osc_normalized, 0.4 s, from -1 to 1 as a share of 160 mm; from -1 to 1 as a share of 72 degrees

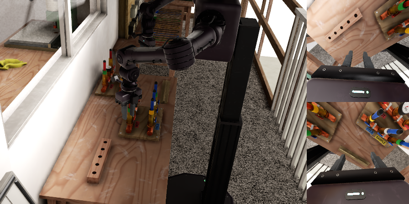R 380 -319 257, 1 0 -100, 65 -76 1, 80. L 380 318 256, 0 0 -100, -64 -77 0, 32. Base. Camera 188 1592 1097, 6 -86 -51, -99 -10 6

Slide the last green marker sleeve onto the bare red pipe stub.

done
